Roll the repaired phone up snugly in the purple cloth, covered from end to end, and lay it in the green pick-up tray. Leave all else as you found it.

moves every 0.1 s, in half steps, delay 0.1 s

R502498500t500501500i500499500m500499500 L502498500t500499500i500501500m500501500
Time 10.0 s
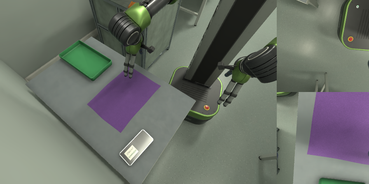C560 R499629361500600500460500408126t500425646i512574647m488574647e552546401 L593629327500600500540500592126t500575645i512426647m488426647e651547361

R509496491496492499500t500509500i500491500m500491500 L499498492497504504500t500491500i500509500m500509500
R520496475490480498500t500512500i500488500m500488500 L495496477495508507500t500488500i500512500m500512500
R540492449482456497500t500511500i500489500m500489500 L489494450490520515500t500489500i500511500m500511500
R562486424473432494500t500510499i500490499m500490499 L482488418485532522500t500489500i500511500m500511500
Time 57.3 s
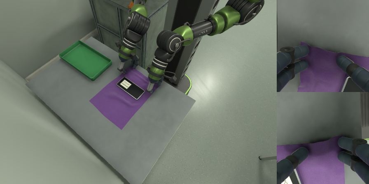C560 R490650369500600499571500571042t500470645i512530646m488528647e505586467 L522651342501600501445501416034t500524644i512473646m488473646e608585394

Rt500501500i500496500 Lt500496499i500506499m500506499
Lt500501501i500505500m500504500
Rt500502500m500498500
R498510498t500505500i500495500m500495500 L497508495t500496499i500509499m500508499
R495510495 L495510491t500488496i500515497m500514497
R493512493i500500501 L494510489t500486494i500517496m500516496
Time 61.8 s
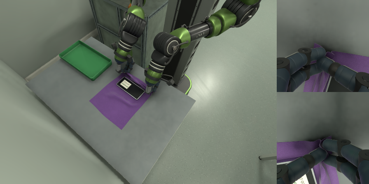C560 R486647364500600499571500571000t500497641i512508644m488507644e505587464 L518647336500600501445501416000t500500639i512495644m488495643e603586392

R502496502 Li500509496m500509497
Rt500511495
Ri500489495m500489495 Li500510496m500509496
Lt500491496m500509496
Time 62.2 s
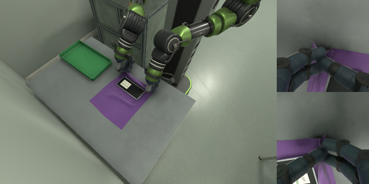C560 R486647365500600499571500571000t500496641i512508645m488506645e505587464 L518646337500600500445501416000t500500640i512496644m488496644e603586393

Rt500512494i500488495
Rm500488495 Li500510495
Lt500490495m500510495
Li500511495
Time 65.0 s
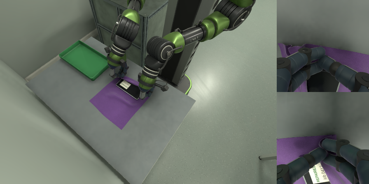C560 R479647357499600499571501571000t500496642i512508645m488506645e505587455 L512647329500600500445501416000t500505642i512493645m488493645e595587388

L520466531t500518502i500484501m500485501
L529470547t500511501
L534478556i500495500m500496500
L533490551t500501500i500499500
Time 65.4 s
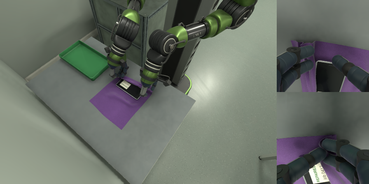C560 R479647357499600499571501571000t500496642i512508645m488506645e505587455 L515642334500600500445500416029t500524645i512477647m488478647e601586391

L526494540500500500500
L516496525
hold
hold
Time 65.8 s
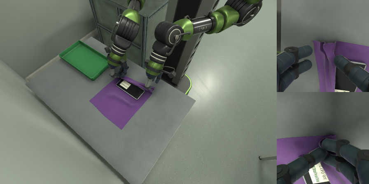C560 R479647357499600499571501571000t500496642i512508645m488506645e505587455 L519641341500600500445500416030t500524645i512477647m488477647e606585393

hold
hold
L495504495493496503500t500503500i500497500m500496500
L492508489487494508500t500506500i500494500m500494500
L490512484482492511500
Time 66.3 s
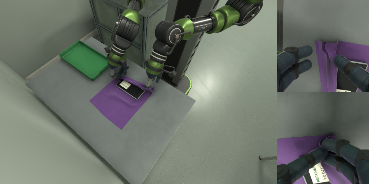C560 R479647357499600499571501571000t500496642i512508645m488506645e505587455 L519641340499600498446498416032t500525645i512476647m488476647e607585393

L492516487482490513500
L492518489482490511500
L495522491482490511500
L497522493482492509500
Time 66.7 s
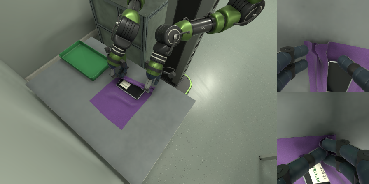C560 R479647357499600499571501571000t500496642i512508645m488506645e505587455 L517644337493599488452486414041t500530645i512471647m488471647e609585393

L499522496485494508500
L498518498489496504500
L500516500493498503500
L500512502
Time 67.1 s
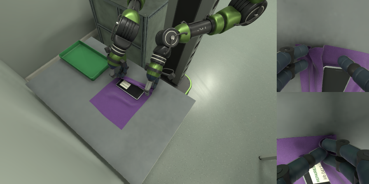C560 R479647357499600499571501571000t500496642i512508645m488506645e505587455 L516648336490597479455477414042t500530645i512471647m488471647e610585393

L502510502
L503506505
L505504505500502500500
L511504510500506500500
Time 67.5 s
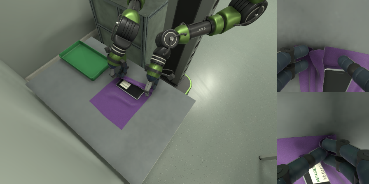C560 R479647357499600499571501571000t500496642i512508645m488506645e505587455 L516649336489597478456476414040t500530645i512472646m488473646e610585393

L514502512500508500500m500497500
L520502517500510500500i500497501
L521502519500512500500i500496501m500495501
L521502519500512500500i500495501
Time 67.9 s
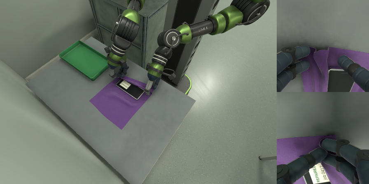C560 R479647357499600499571501571000t500496642i512508645m488506645e505587455 L518649338488597479452476416039t500530645i512474646m488473646e614584394

L518502517500510500500m500495501
Li500494501m500495501
hold
Li500493501m500494501
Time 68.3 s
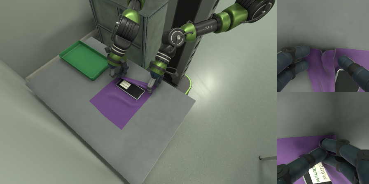C560 R479647357499600499571501571000t500496642i512508645m488506645e505587455 L520649340486597479447475419040t500530645i512473646m488473646e617583395

hold
Li500493501m500494502
Li500493501m500494502
Li500492501m500493502
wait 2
L502496502505498497500t500499500i500496501m500497501
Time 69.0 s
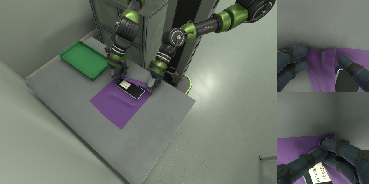C560 R479647357499600499571501571000t500496642i512508645m488506645e505587455 L520649340486597480447475419041t500530645i512470646m488473647e617583395

L498490500509496493500t500490500i500508501m500504501
L496488501516494490500i500511500m500505500
L492488501518492489500t500495500m500506499
L493494503520490487500t500496500m500507499
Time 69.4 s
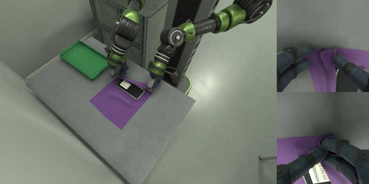C560 R479647357499600499571501571000t500496642i512508645m488506645e505587455 L520647341492599487449484416027t500522645i512479647m488476647e613584395

L494500501520488487500t500497499i500502499m500504499
L496506501518490489500t500490497i500506498m500508498
L496508501515492492500t500498500i500501500m500501500
L498512502511496494500t500494498i500506499m500505499
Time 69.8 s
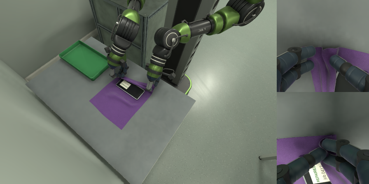C560 R479647357499600499571501571000t500496642i512508645m488506645e505587455 L519648341499600498454497412015t500515644i512483645m488482645e606585393

L500514502t500504502i500498501m500499501
L502514502
L500512502
L500510500
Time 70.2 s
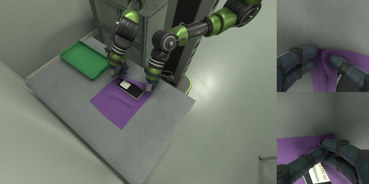C560 R479647357499600499571501571000t500496642i512508645m488506645e505587455 L519650341500600500454500411018t500517645i512482646m488482646e605586392

L500510502
Lt500503501
L502510502t500504501i500499501
hold
Lt500504501m500499501
Lt500505501
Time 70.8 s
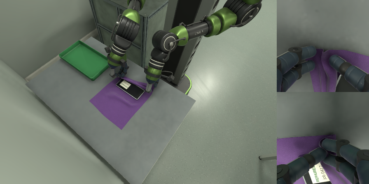C560 R480647357499600499571501571000t500496642i512508645m488506645e505587455 L519651341500600500454500411018t500518645i512483646m488482646e605586392

hold
Li500498501
L500510500t500505502m500498502
hold
Lt500506502i500497502
hold
Lt500501502i500501501m500502501
L498510498t500497500i500505500m500505500
L497510495t500496500
L497510493t500495500i500506500m500501500
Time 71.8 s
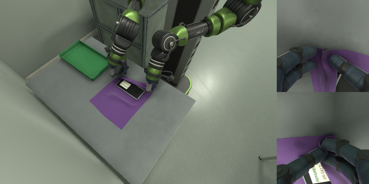C560 R480647357499600499571501571000t500496642i512508645m488506645e505587455 L519650341500600500454501411018t500517646i512482647m488482647e604586392

L495510491t500495500i500502499
L494510487t500495500
L494510487t500495500
L494510487t500495500i500502499m500503499
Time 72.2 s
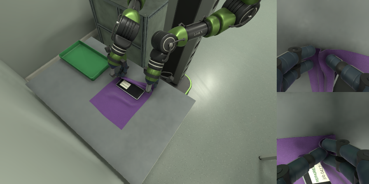C560 R480647357499600499571501571000t500496642i512508645m488506645e505587455 L518650339501600501454501411014t500511645i512483647m488477648e603586392

L494510489t500495500m500503499
L495510491t500495500m500503499
L497508493t500495500m500503499
Lt500496500m500502499
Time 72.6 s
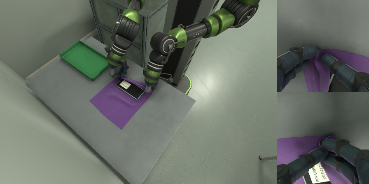C560 R480647357499600499571501571000t500496642i512508645m488506645e505587455 L517650338501600501454501411011t500505645i512483646m488471647e602586391

L498510498t500498499i500502500m500505499
Lt500491494i500509497m500513497
Lt500485490i500514495m500520495
Lt500484490i500515494m500522495
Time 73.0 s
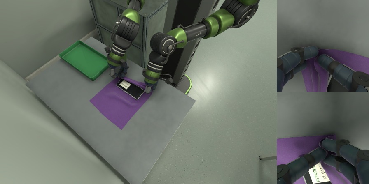C560 R480647357499600499571501571000t500496642i512508645m488506645e505587455 L517651338501600501454501411000t500497641i512489645m488472646e602586391

Lt500490494i500510496
Lt500492496i500511496
Lt500492496
Lt500491496i500512496
Lt500491495m500506498
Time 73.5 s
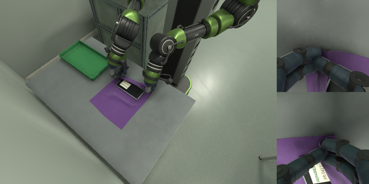C560 R479647357499600499571501571000t500496642i512508645m488506645e505587455 L517651338500600501454501411000t500493640i512489645m488486644e602586391

Lm500507498
Lt500491495i500513495
hold
hold
Li500514495
Lm500508497
L502506500500500500500t500491494
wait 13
L502500500
R500500500 L502496500
L498486498498502502500
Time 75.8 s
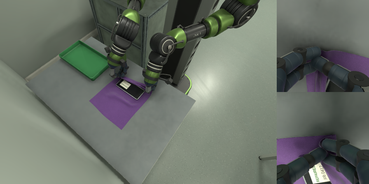C560 R479647357499600499571501571000t500496642i512508645m488506645e505587455 L517651338501600501454501411000t500493640i512489645m488487644e601586391

R498500498 L495478495t500490494
L487474490498506502500
L480478487498508502500
R500500500 L474488484498510500500i500513495
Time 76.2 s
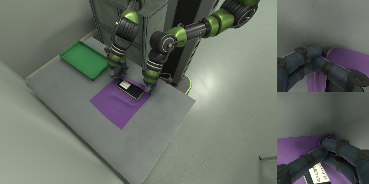C560 R479647356499600499571501571000t500496642i512508645m488506645e505587454 L515647336500600499452499412000t500493640i512490645m488487644e600586391

R498502500 L474498484500508500500
L480502485500508500500
L485502490t500490494m500508497
L492502497500504500500
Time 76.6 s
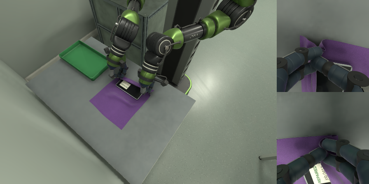C560 R479648356499600499571501571000t500496642i512508645m488506645e505587454 L511647333500600500448500415000t500492640i512491645m488487644e597587389

R502498500 Li500513494
hold
hold
hold
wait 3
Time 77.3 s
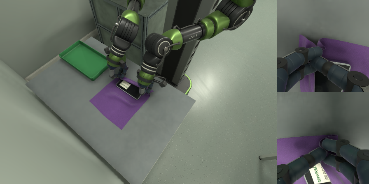C560 R479647356499600499571501571000t500496642i512508645m488506645e505587454 L510647333500600500447500415000t500492640i512491645m488487644e596587389

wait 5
L498498500
L494498497500502500500
L487500492500504500500
L483500489500506500500
L485500490
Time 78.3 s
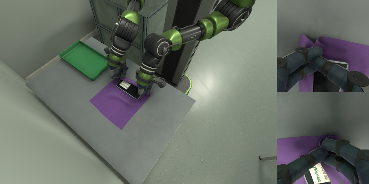C560 R479647356499600499571501571000t500496642i512508645m488506645e505587454 L509647332500600500445500416000t500492640i512491645m488487644e594587388

L489498492500504500500
L495498495
hold
hold
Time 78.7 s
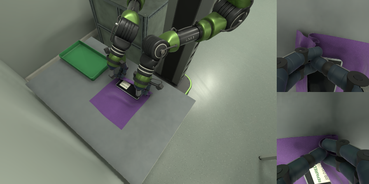C560 R479647356499600499571501571000t500496642i512508645m488506645e505587454 L507647330500600500444500417000t500492640i512491645m488487644e592587387

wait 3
Lt500498497i500510496m500505499
Lt500504501i500505499m500500501
Lt500510503i500499501m500495502
L500498502t500511504i500496501m500493502
L500494502t500520505i500488502m500489502
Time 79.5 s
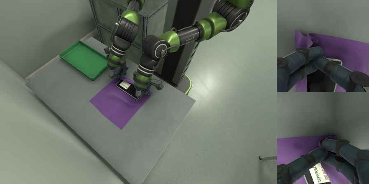C560 R479648356499600499571501571000t500496642i512508645m488506645e505587454 L507647330500600500444500417000t500498642i512491646m488485645e593587387

L500486502t500530503i500482501m500486501
L501476504i500480500m500487500
L502472510498502502500t500519500i500486500m500491500
L501472518495504505500
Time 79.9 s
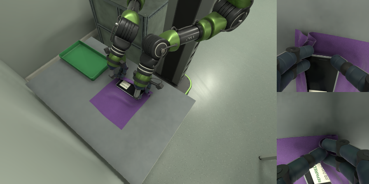C560 R479648356499600499571501571000t500496642i512508645m488506645e505587454 L507645331500600500444500417038t500527646i512473647m488471646e593587387

L502478529491504507500i500497500
L503486537489506508500
L502498541488506510500
L502508539488506512500
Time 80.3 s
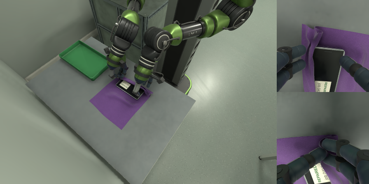C560 R479647356499600499571501571000t500496642i512508645m488506645e505587454 L507641335496600494442493419048t500533646i512468647m488468646e599587389

L501518533488506510500
L499526522489504508500
L498528512491504505500
L499526508495502505500
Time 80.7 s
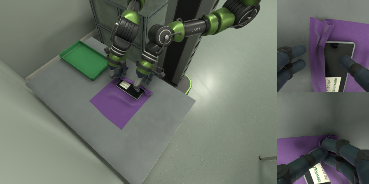C560 R479647356499600499571501571000t500496642i512508645m488506645e505587454 L507645340490599487440484422048t500533646i512468647m488468646e604586390

L499520504497502504500
L499514504
hold
hold
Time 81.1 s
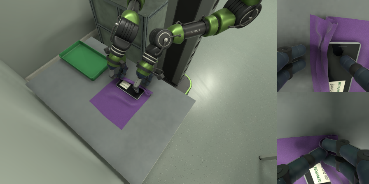C560 R479648356499600499571501571000t500496642i512508645m488506645e505587454 L506648341488598486439482423048t500533646i512468647m488468646e604586391

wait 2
R499496504t500511494i500489495m500489495 L497500495498500500500
R499494504498498502500t500500499i500499498m500500498 L493500491
R501494504495498503500t500481503i500515501m500516501 L490500488
R506496503495498505500t500476504i500523502m500520502 L490498488
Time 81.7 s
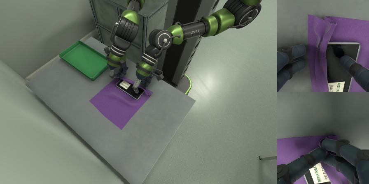C560 R479647356499600499570502571000t500496641i512508645m488507645e505587455 L506648339488598485439481423048t500533646i512468647m488468646e603586390

R508498501495498505500t500473504i500523502m500524502 L490494486
R507498497495496505500 L490492486
R505498495493496505500t500492500i500506500m500509500 L490490486
R503498490495496505500 L492490489502500498500
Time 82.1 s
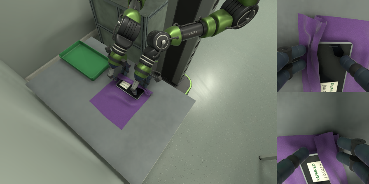C560 R479647356496600496569506572046t500468646i512531647m488530647e505587457 L504648337488598485439481423048t500533646i512468647m488468646e601586390

R502500490 L492490489
R498500488498498502500 L492492487502500498500
R494502485 L490496486502500498500
R490502484498498500500 L490498484
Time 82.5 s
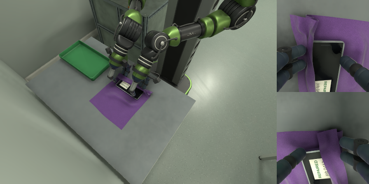C560 R479647354494600494568509573048t500467645i512532647m488532647e505587455 L502646335489599487439483423048t500533646i512468647m488468646e598587389

R487502482500498500500 L488500484
R483500479 L487500482
R480500475 L483502477
R476500470m500499500 L482502475
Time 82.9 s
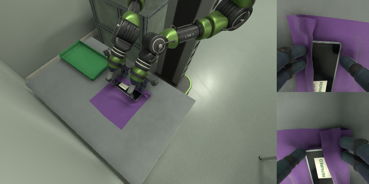C560 R477647350494600494567509574048t500467645i512532647m488533647e504587451 L500646332490599487439484423048t500533646i512468647m488468646e594587387

R475500468 L478500470
R475500468 L478500470
R478500470 L480500471
R482498475 L482500475
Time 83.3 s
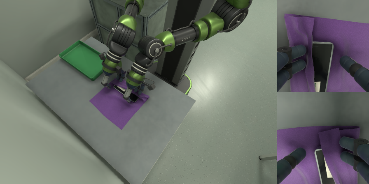C560 R472647344495600494567508574048t500467645i512532647m488532646e503586445 L496646326490599487439484422048t500533646i512468647m488468646e589587385

R487498482 L487500482
R490498486 L490500486
L495500493
hold
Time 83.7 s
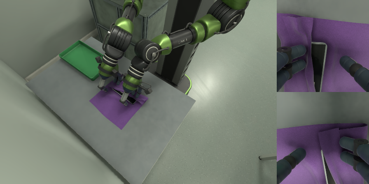C560 R470647341494600494567508574048t500467645i512532647m488532646e502586442 L494646323490599487439484423048t500533646i512468647m488468646e586587383

hold
hold
R502498498505498497500t500508500i500491500m500492500 L502502502507500495500t500495500i500505500m500505500
R505496497511498492500t500512500i500488500m500488500 L502504502514500488500
R507494493516496486500t500512500i500488500m500488500 L502506502521502483500t500495500i500505500
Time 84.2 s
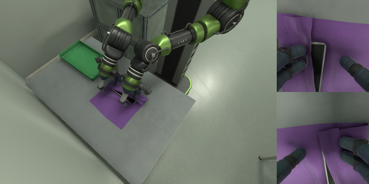C560 R470647341495600495567507574041t500470645i512528647m488529647e502586440 L494647323492599489439486422044t500531646i512470647m488470646e584587382

R509496491521496483500t500502500i500498500m500498500 L502506502525502480500t500495500i500505500m500505500
R510500489521494481500t500509497i500493498m500493498 L504506503528502478500t500498500i500501500m500501500
R508504489521494481500t500501500i500498500m500499500 L504506503526502478500t500491498i500506499m500506499
R507506491519496483500t500509497i500492498m500493498 L501504504523502481500t500497499i500502500m500502500
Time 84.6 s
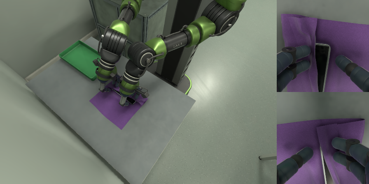C560 R472647339505600507565491576022t500480644i512519646m488520646e499584432 L494648323504600504437506422035t500526646i512474646m488474646e577586377

R505506495516496486500t500500502i500499501m500499501 L501502504518502487500t500490497i500508498m500507498
R506506501512498490500t500504499i500497499m500497499 L500502502511500492500t500503501i500500501m500500501
R505506505509498491500t500510497i500492498m500492498 L502500500507500495500
R505506505507500495500t500498501i500501501m500500501 L502500502503500496500t500506502i500497501
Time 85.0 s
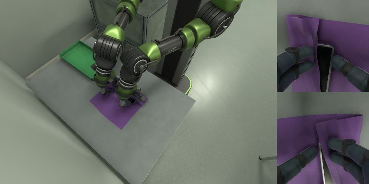C560 R473648338513598516562479576015t500484644i512516646m488517646e497582426 L494649324512598514438519424025t500521644i512479646m488478646e572584374

R503504505505500497500
R502502502502500498500 Lt500501500
Rt500495502i500504501 Lm500499500
hold
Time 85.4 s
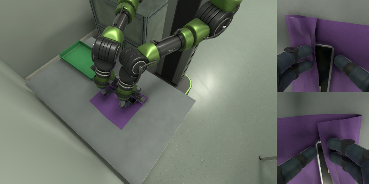C560 R473649339515597519561476575017t500482645i512516646m488516646e497582425 L494649324513598515438520424031t500525645i512477647m488477647e572584374

Rt500499500m500502500
Rt500501499i500502500
hold
Rt500501500m500501501
Rt500503500i500498500m500498500 Lt500495500i500505500m500505500
R503500505t500507497i500494498m500495498
R505502507500500500500t500515494i500488496m500488496 Lm500505500
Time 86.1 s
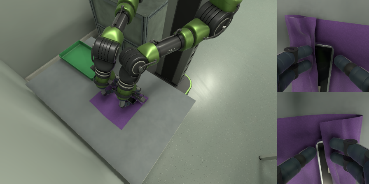C560 R473649339516597519561475575017t500483645i512517646m488517646e497582425 L494649324513598515438520424028t500523645i512478647m488478647e572584374

R507502509502500498500t500511495i500491497m500491497 L503500505502500498500t500501500i500505500m500505500
R509500509505500497500t500503500i500498500m500498500 Lt500501500i500505500m500505500
R509500509t500500501i500500501m500500501 L505500507503500496500t500493498i500504499m500504499
Rt500501501i500499501m500499501 L503502505502500498500
